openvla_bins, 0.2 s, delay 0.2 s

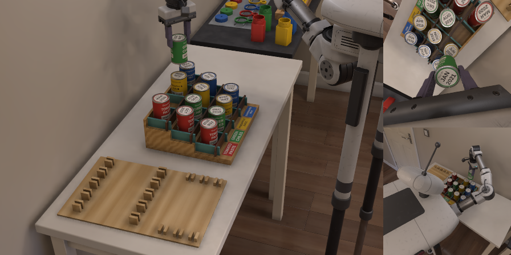R -42 -278 1766, 3 82 58, -85 33 -42, 53. Base. Camera 1056, -3 -82 -57

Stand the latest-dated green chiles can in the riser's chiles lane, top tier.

118 155 106 127 130 130 100 128 128 128
